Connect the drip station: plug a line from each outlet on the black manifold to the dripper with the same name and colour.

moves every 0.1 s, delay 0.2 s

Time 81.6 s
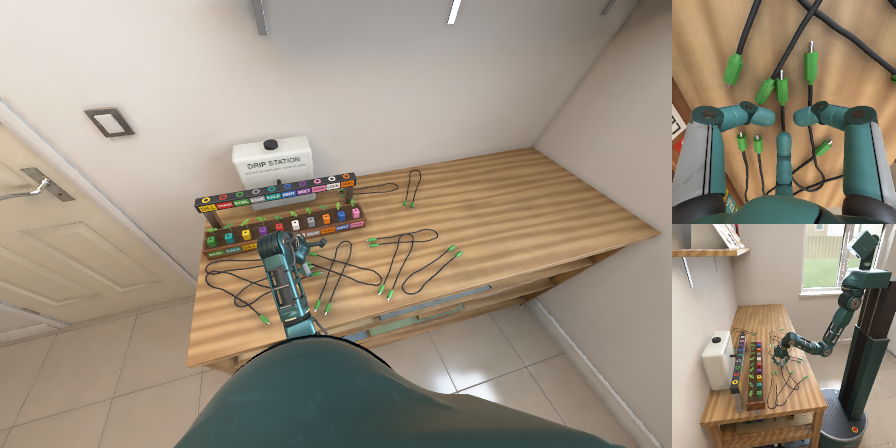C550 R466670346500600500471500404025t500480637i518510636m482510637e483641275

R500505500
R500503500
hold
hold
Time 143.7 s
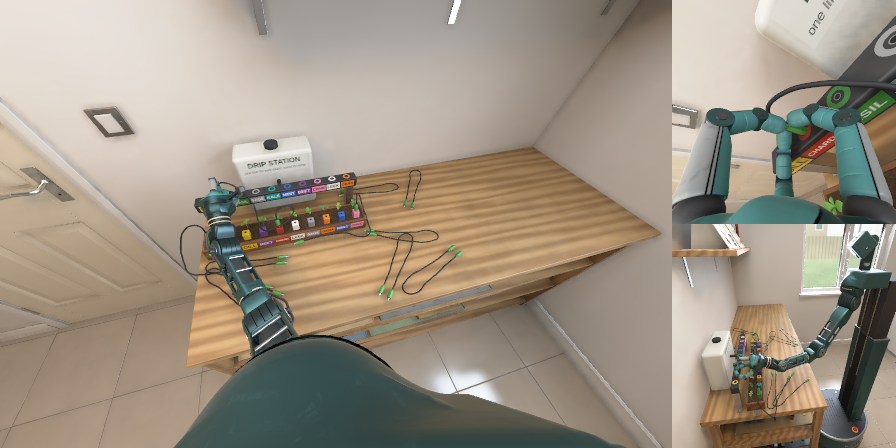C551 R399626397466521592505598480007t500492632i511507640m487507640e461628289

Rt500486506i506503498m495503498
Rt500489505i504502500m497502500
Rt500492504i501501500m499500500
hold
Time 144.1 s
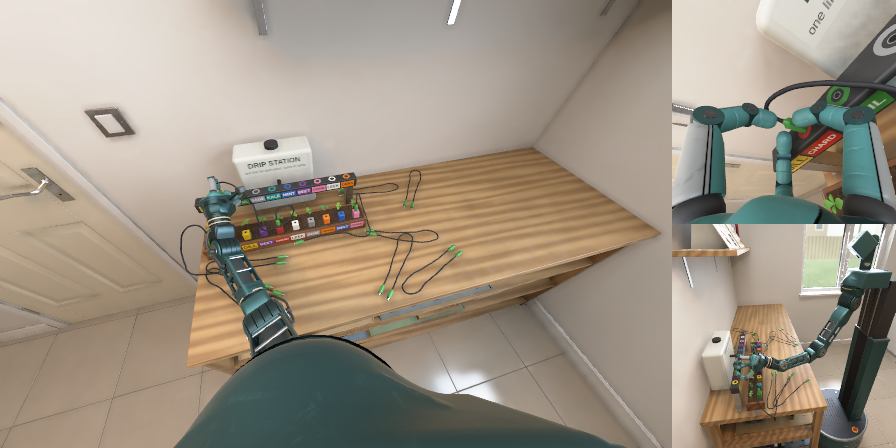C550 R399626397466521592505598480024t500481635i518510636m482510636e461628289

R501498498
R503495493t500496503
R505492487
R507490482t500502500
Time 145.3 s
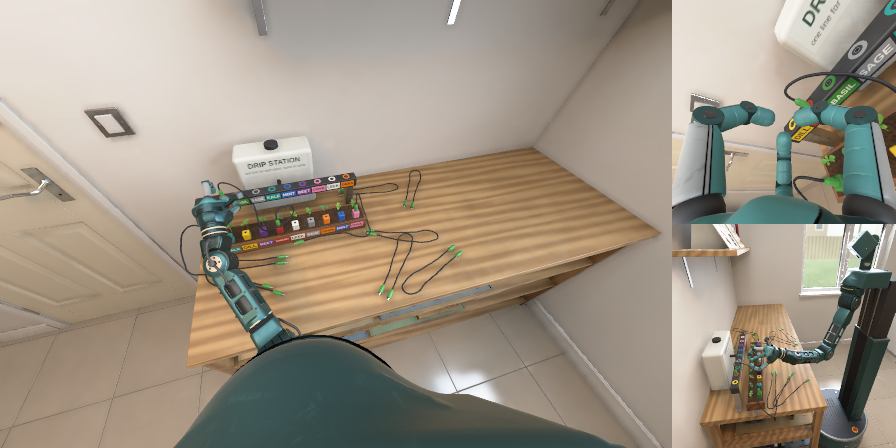C550 R406616380466521592506598480025t500480637i518510636m482510636e469638276

Ri499500501
Rt500510502i498499505m502499505
Rt500523508i498499516m503498516
Rt500539505i500500522m501499522
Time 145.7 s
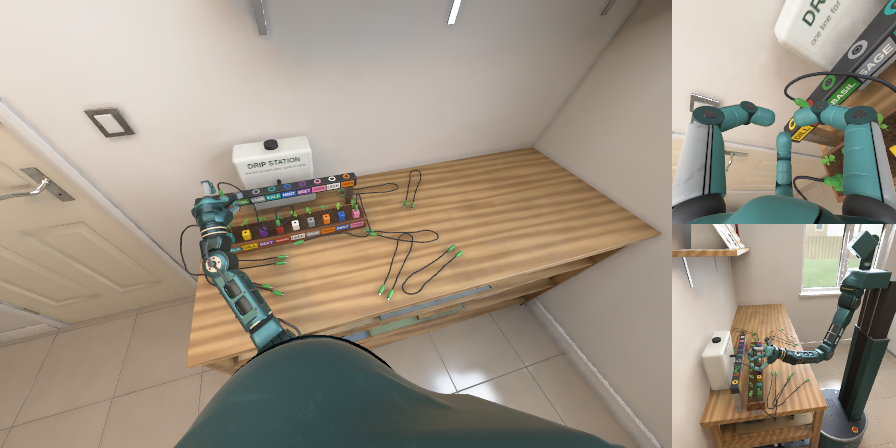C550 R406616380466521592506598480024t500480637i518510637m482510636e469638275

Rt500545495i498499518m503499518
Rm503498508
Rt500516491
Rt500501499i496498499m503498500
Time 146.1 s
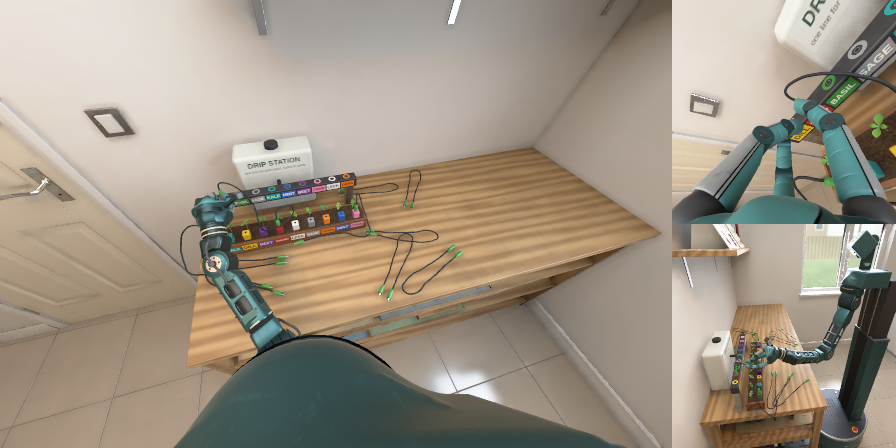C550 R406616380466521592506598480029t500525643i519511661m481511661e469638275

Rt500496503i496498496m503498497
Rt500487509i491495484m504497485
Rt500475514i498499467m501499466
Rt500476511i506504459m497502458
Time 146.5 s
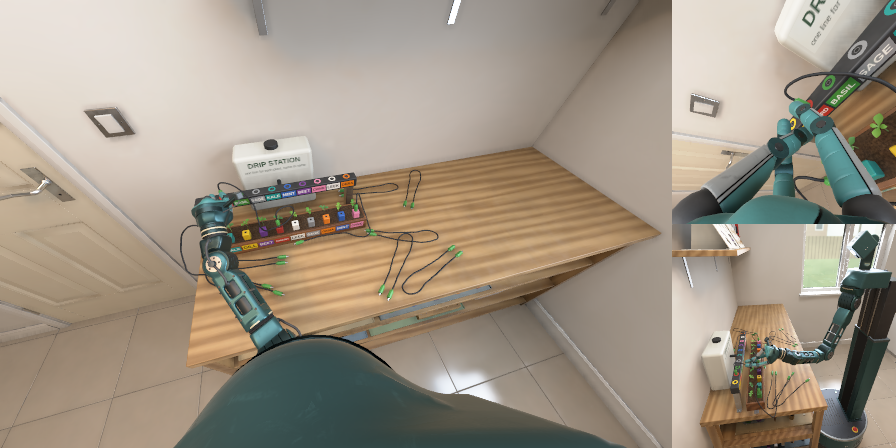C550 R406616380466521592506598480023t500530639i513507659m487507659e469638276

Rt500477509i510506468m492504470
Rt500479511m496502480
Rt500489504i503502496m496502495
Ri501501498m498501497
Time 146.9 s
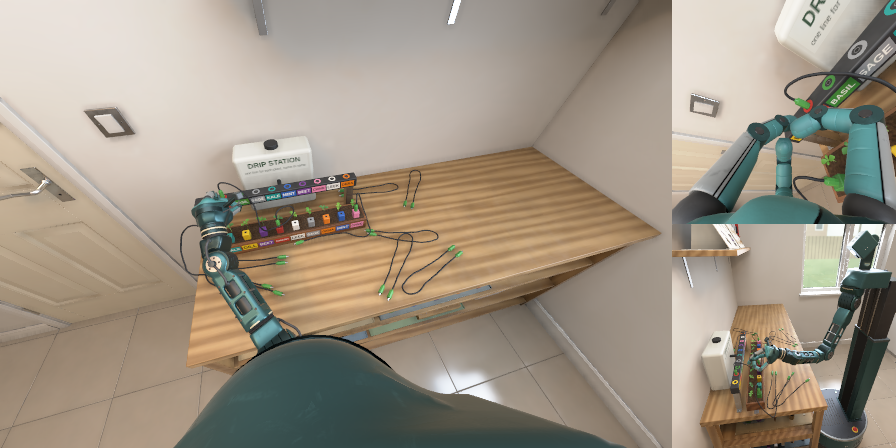C550 R406616380466521592506598480010t500505651i515509617m485508618e469638276

R501500497t500499500
R506500481501498502500
R511501463501497503500
R516501449500496504500
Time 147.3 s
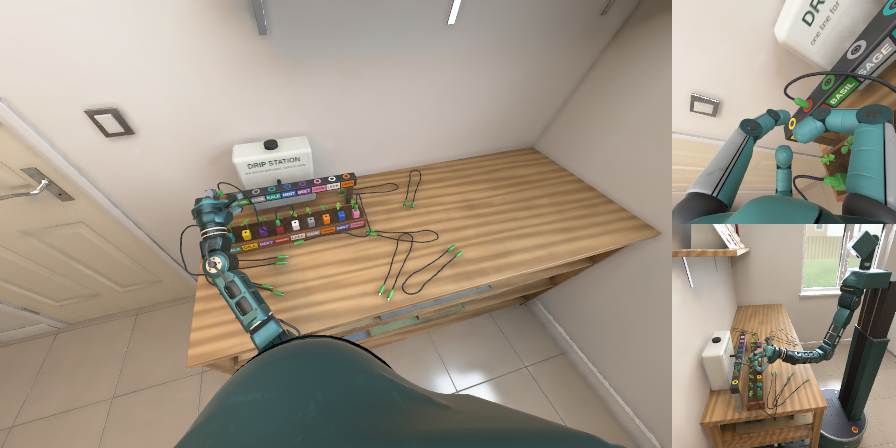C550 R406616378466521592505598480010t500500652i517510613m483510613e469638275

R519500443499496504500
R526503446498497503500
R534506453497499502500
R545511468495502500500
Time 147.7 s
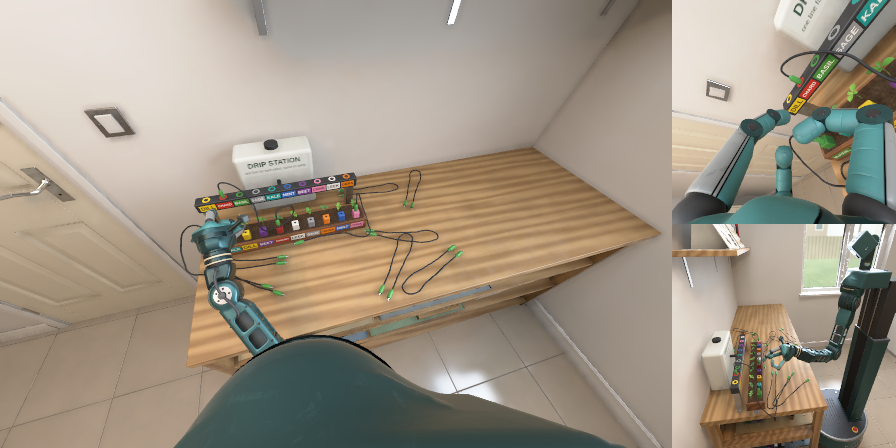C550 R413617357459519589501598479010t500500653i517510613m483510613e480645261

R553515484493507498500
R557518500491511497500
R556519510491513497500
R556519516490514497500
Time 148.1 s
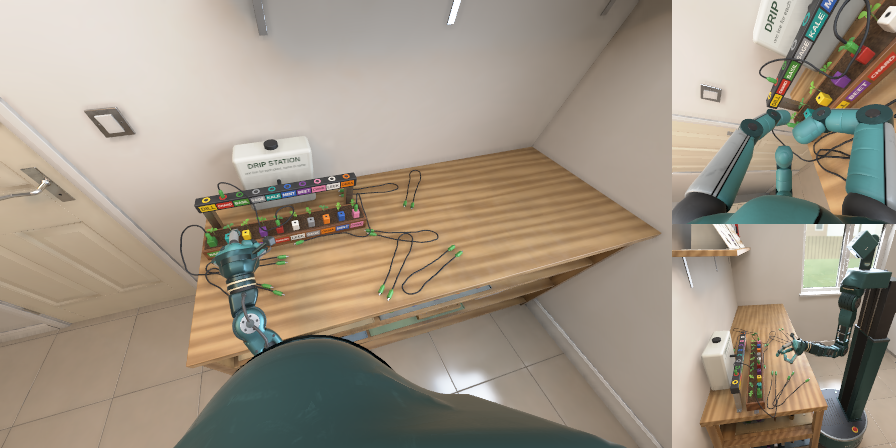C550 R433622345464527589500596471010t500500653i517510613m483510613e495647246

R555519517490514497500
R555519517490515497500
R556519516490515498500
R555518516490514498500
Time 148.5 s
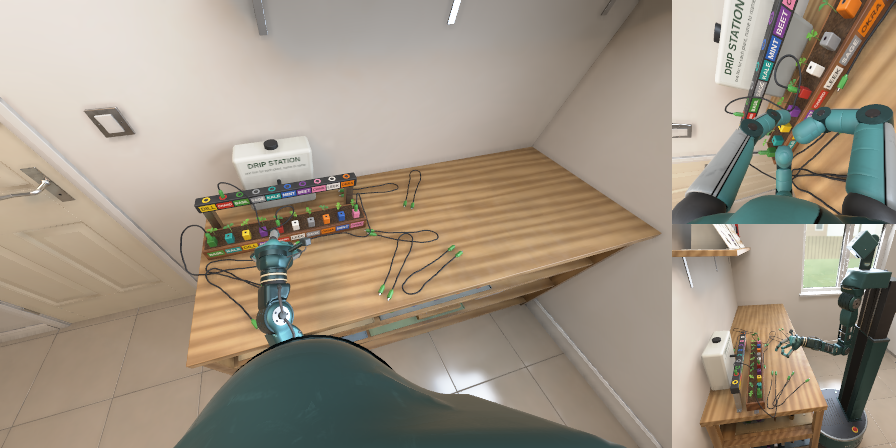C550 R457631352483541590497591458010t500500653i517510613m483510613e499647240

R555519517490514498500
R555519517490513498500
R556519517490513498500
R556518517491512499500
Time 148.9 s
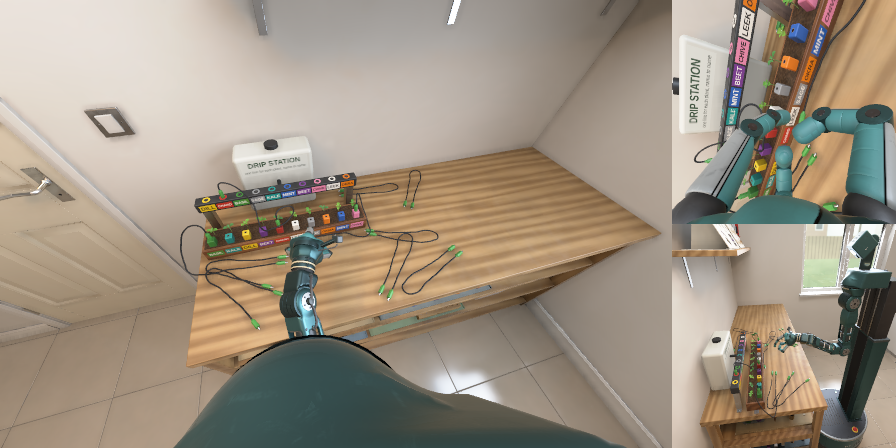C550 R482639358502554584490584446010t500500653i517510613m483510613e496647241

R556519518491512499500
R555519519491511500500
R551519523491509500500
R539518532490505500500
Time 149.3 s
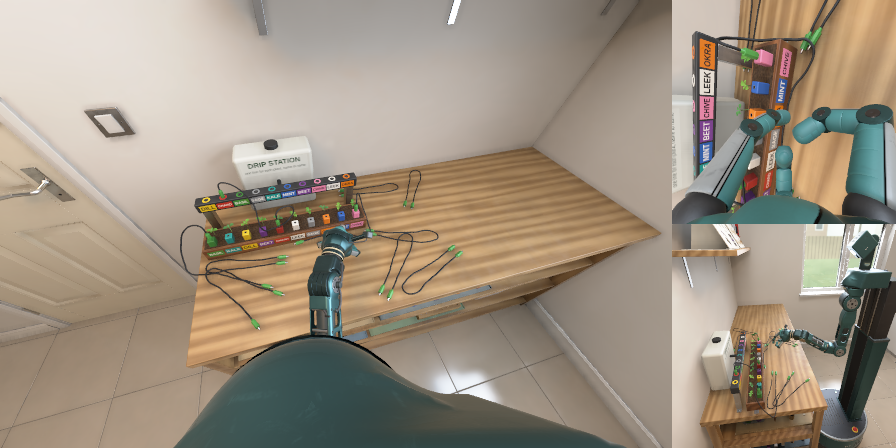C550 R506648366517565574481576438010t500500653i517510613m483510613e495647249

R525517538491501500500
R510515534493499501500
R499515525494498501500
R493522520
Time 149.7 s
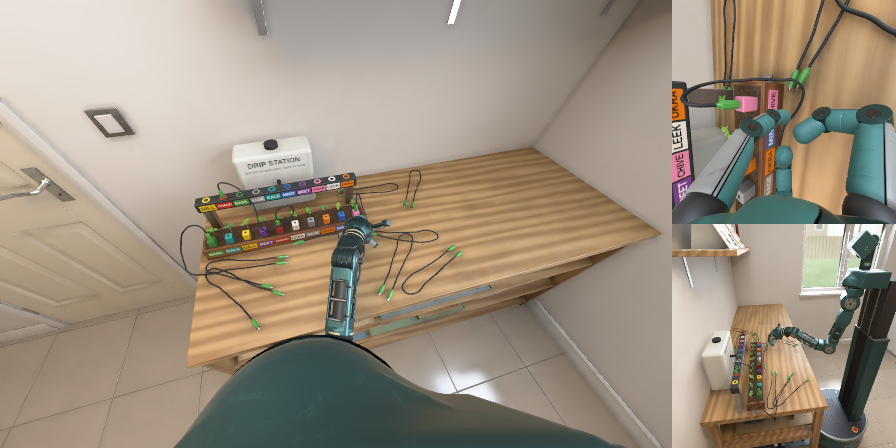C550 R521656379520574564477567429010t500500653i517510613m483510613e497645265

R493531518
R495529513
R497521508
R499514503
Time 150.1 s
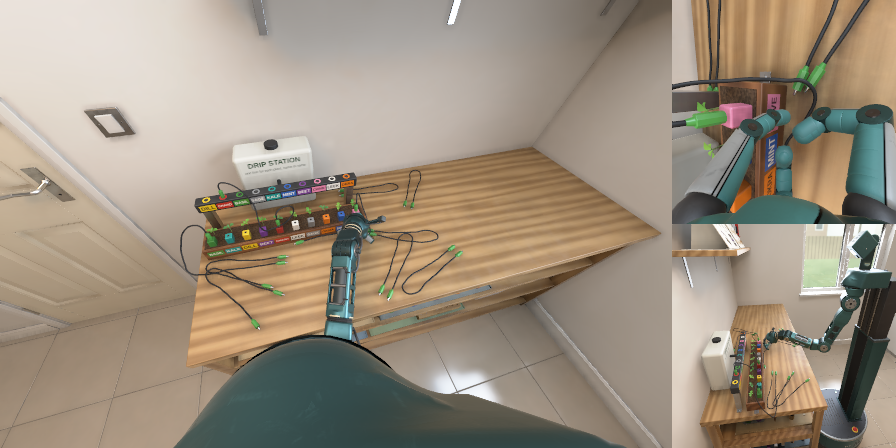C550 R519667388519577561477563426010t500500653i517510613m483510613e498643274

R500509500500500500500
R500505500
R500502500
hold
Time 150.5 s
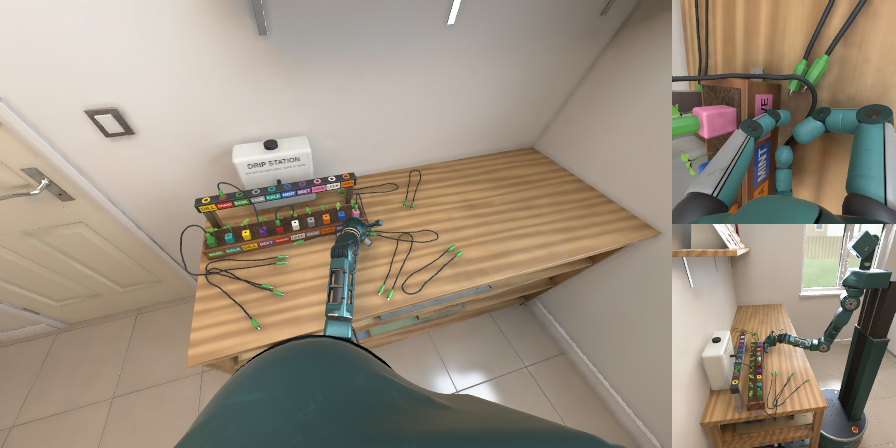C550 R518672389519577561477564426010t500501652i517510613m483510613e497642275

hold
R493501499t500499500
R484501497
R476501496
R471501495
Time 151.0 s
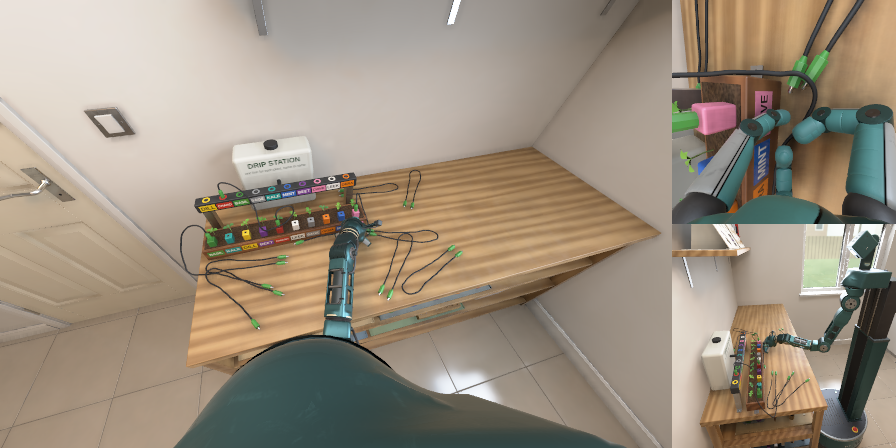C550 R517672388519577561477564426010t500500652i517510613m483510613e497642275

R468501494
R467501494t500499501
R467501494
R467501494
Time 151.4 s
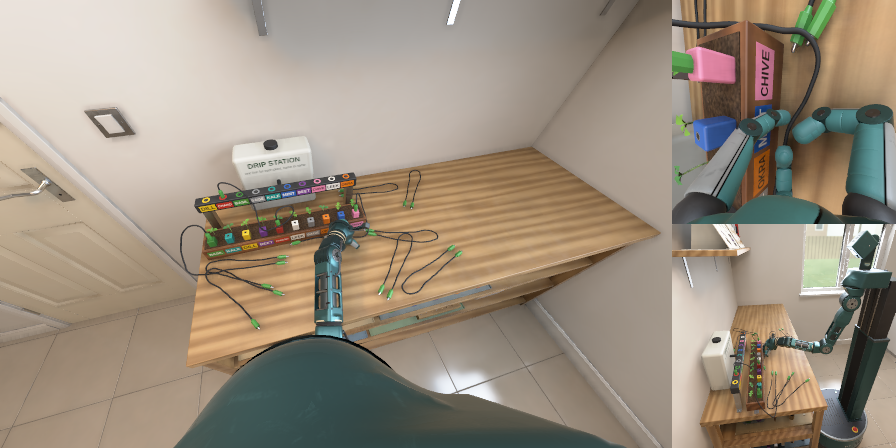C550 R505672386519577561477564427010t500500652i517510613m483510613e494643272

R467501494
R468501494
R468501494
R467501494
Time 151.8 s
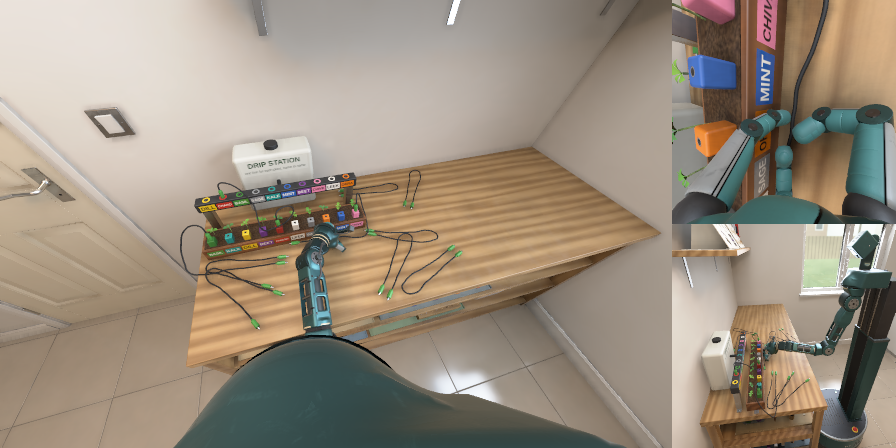C550 R493672383519577561477564427010t500501652i517510613m483510613e490644270

R467501493
R468501492t500498501
R474501487
R482501480
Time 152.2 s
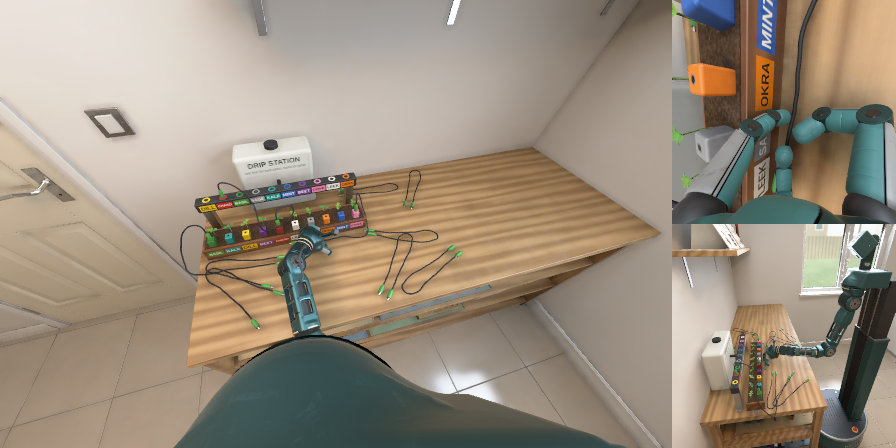C550 R480672379519577561477564427010t500500653i517510613m483510613e487644269

R495501474
R506500472t500502499
R511500471
R512501471t500503499
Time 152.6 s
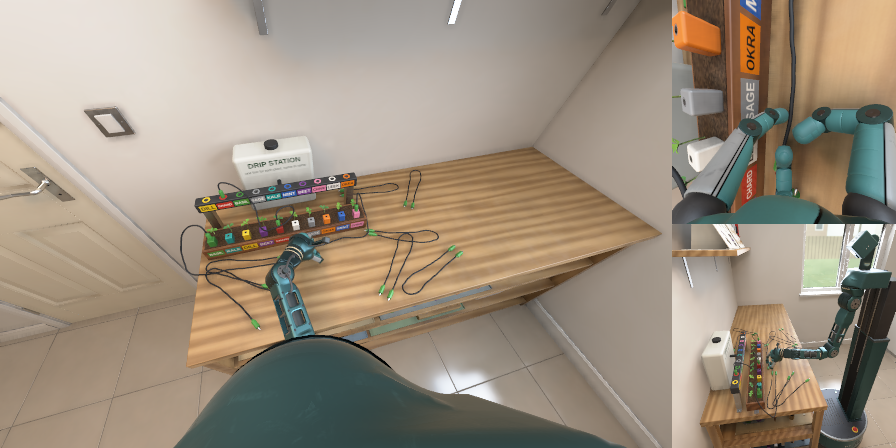C550 R475672370519577561477564426011t500497654i517510613m483510613e487645263

R512501472t500502499
R512501473
R510501477t500503498
R507500482
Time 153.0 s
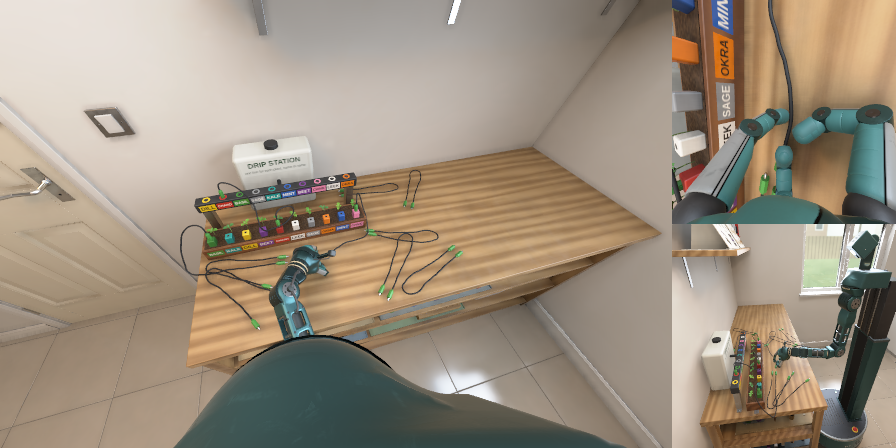C550 R480672358518577561477564426010t500499654i517510613m483510613e492647252

R504496490
R501491497
R500483500
R500476500
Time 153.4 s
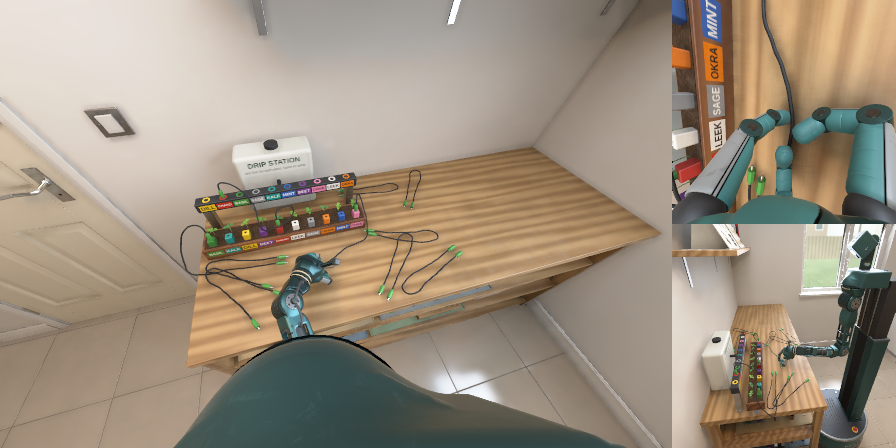C550 R482671351518577561477564426010t500501652i517510613m483510613e496647245

R500471500t500499501
R500471501
R500481501
R500493500
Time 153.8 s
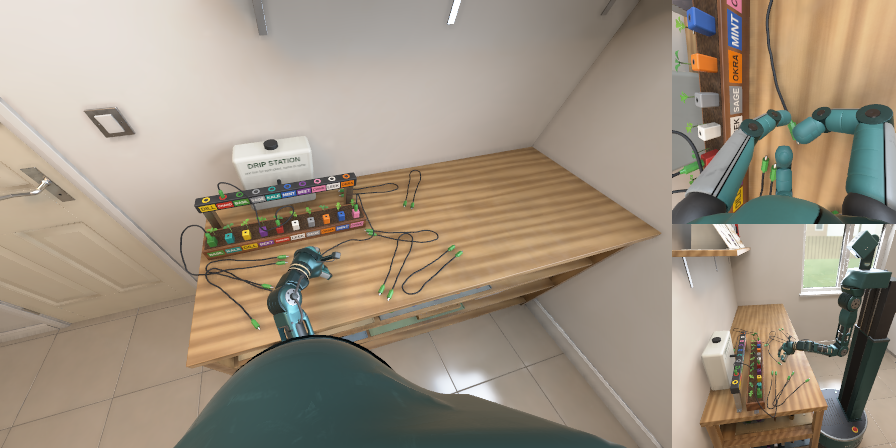C550 R482660351518577561477564426010t500501652i517510613m483510613e495647246

hold
hold
hold
Rt500498500i500500501m499500501
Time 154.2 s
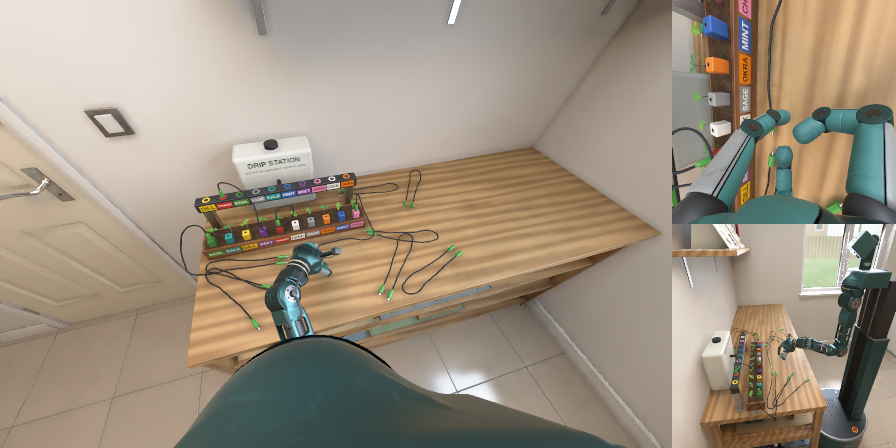C550 R482657351518577561477564426010t500500653i517510613m483510613e494647248

Rt500483505i505503515m495503515
Rt500457508i522513534m477513534
Rt500437504i545526537m455526537
Rt500436495i546527523m454527523
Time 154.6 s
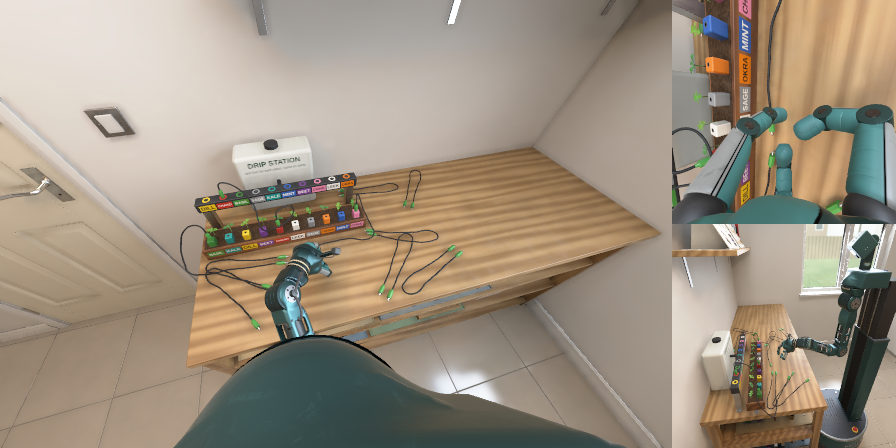C550 R482657351519577561477564426020t500490656i519511622m480511622e494647248

Rt500458492
Rt500479494
Rt500493497i508504499m493504499
hold
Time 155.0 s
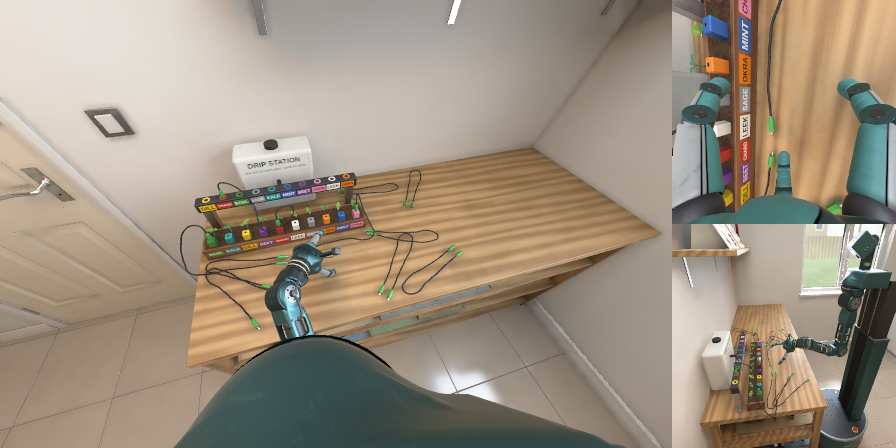C550 R482657351519577561477564426140t500420654i567539653m433539653e494647248

Rt500504499i497498499m503498499
R498500501499501502500t500510500i490494500m510494500
R496500502499502503500t500514500i490494500m510494500
R495500503498502504500i490494500m510495500
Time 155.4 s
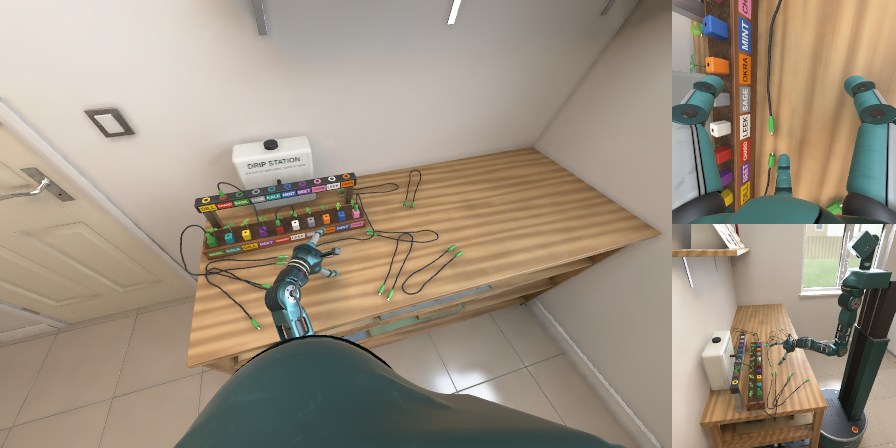C550 R482657351518577561477563426143t500419653i569540653m431540653e494647248

R495501503498502504500t500506500i490494500m509495500
R495501504498503504500t500504500i490494500m509495500
R495501504498503505500t500505500i490494500m510495500
R496501503498503505500t500507500i490494500m510494500
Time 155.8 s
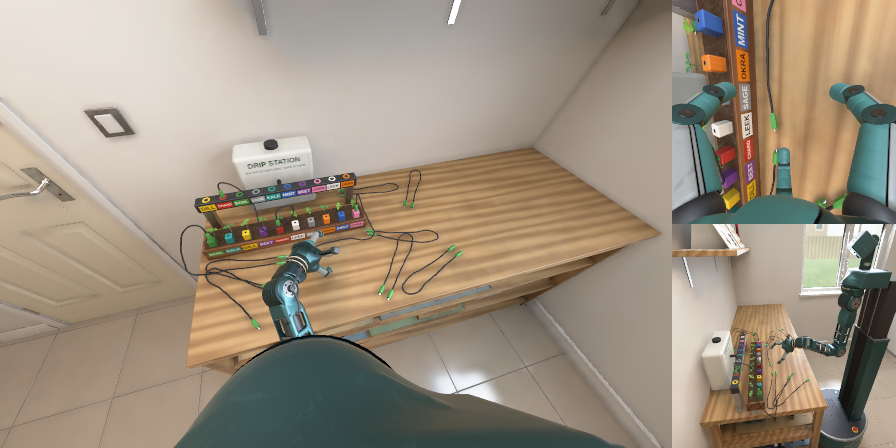C550 R480657352516580558471560425115t500432653i556532653m444532653e493647251

R497501503497504505500t500508500i490494500m510494500
R496501504497504505500t500509500i490494500m510494500
R496502504497504505500t500509500i490494495m510494496
R496502504497505505500t500509500i490494490m510494491
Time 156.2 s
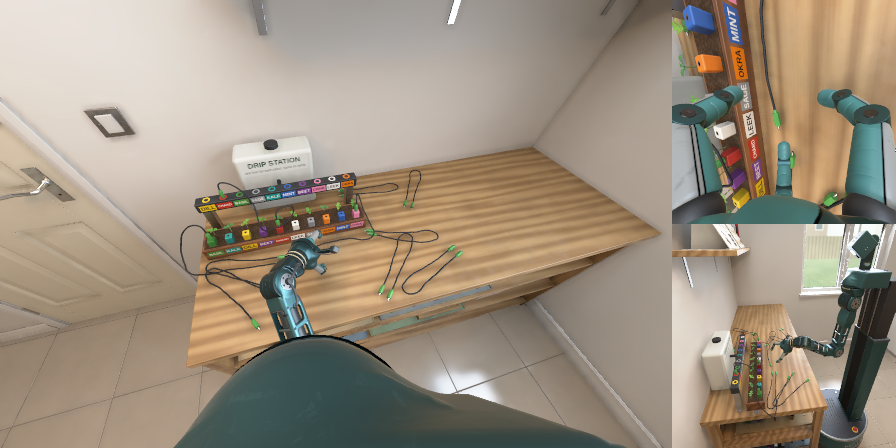C550 R478658354513583554463555425091t500440653i544525653m455526653e491647255

R497502504496505505500t500508500i490494486m510494487
R497501504496504505500t500511497i490494489m510494488
R497501504496505505500t500512491i490494493m510494492
R497502505496505505500t500512488i491495497m509495496
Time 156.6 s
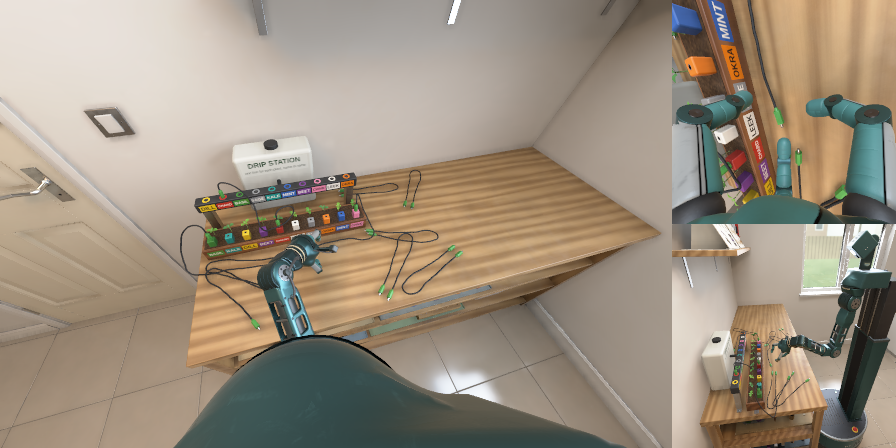C550 R477659356510586549454548425063t500452653i530517641m469518642e488646260

R497502505496505505500t500511487
R497502504496505505500t500510492i495497500m505497500
R497502504495505505500t500508496m504498500
R497502504495506505500t500506499
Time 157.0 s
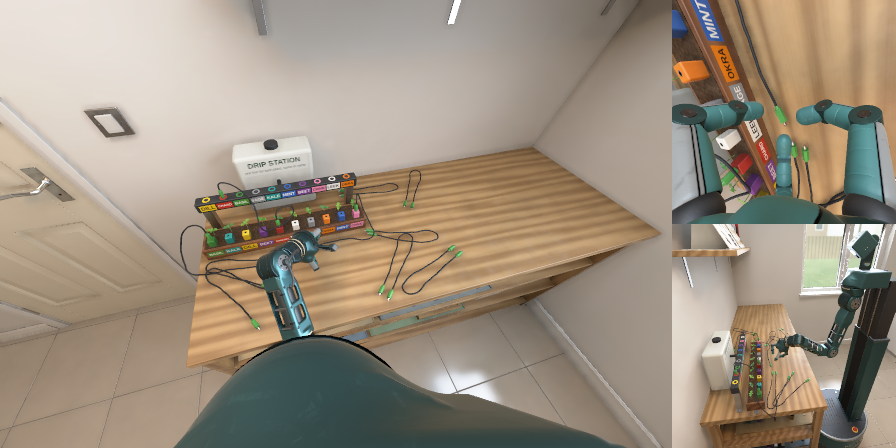C550 R475660357507590544445540426037t500468639i520512636m479512636e486645265

R497502505495506505500t500505500
R497503505495505505500t500505500
R497502504495505504500t500502499i498499499m501499499
R498501503495505503500t500505497i493496496m506496496
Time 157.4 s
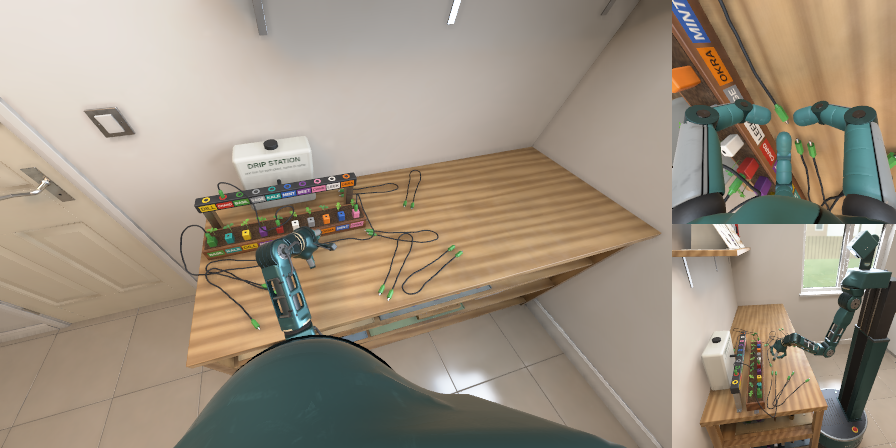C550 R474661359503593536436530429027t500476637i518510637m482510636e484643271

R498501503496504503500t500502500i499500500m501500500
R498501504496504503500t500503499i496498498m504498498
R498502503496504502500t500500502i503502502m497502502
R498501503497503502500
